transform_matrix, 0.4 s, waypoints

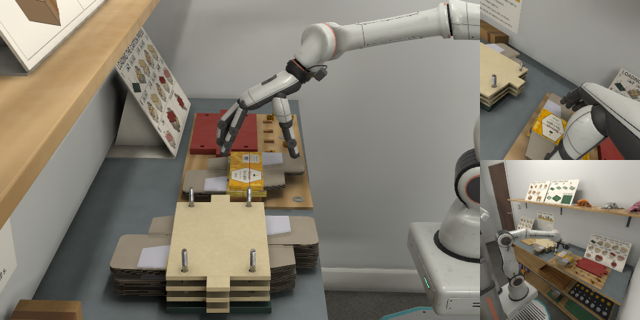R 574 -61 118, 4 13 -99, 100 -1 4, 136, tips 21 -17 175, 30 150 177, 6 150 177, -18 151 172, -40 148 145. Base. Camera 622 1372 759, 0 -91 -42, -100 0 1
matrix: 0.001 0.999 0.039 0.574 0.991 -0.006 0.132 -0.061 0.132 0.038 -0.991 0.118; gripper: 0.136; thumb: 0.021 -0.017 0.175; index: 0.030 0.150 0.177; middle: 0.006 0.150 0.177; ring: -0.018 0.151 0.172; little: -0.040 0.148 0.145
base: 0.000 0.000 0.000

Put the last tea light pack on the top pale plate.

matrix: 0.004 0.999 0.040 0.576 0.993 -0.009 0.121 -0.073 0.121 0.039 -0.992 0.100
